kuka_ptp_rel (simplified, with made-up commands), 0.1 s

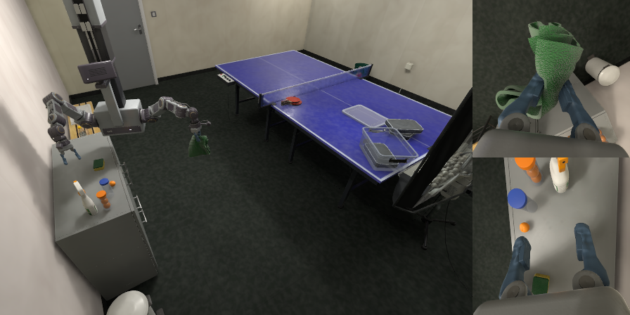R joints 159 22 22 95 21 -39 -41, 484 -192 277, 43 25 -87, 51 -86 0, 57. L joints 145 32 -7 46 66 -66 -29, 398 547 277, 17 11 -98, 90 -43 10, 8. Torso joints 454. Base. Camera 1719 531 1227, -75 15 -65, 19 98 1

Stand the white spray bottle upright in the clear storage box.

R: PTP_REL {A1 -0.05, A2 -0.03, A3 -0.03, A4 -0.14, A5 -0.01, A6 -0.06, A7 -0.06}
L: PTP_REL {A1 -0.06, A2 -0.03, A3 0.04, A4 -0.05, A5 -0.03, A6 -0.04, A7 0.06}
L: GRIP(4.4)
SET_base({forward 18.6, left 11.2, turn_left 0.47})
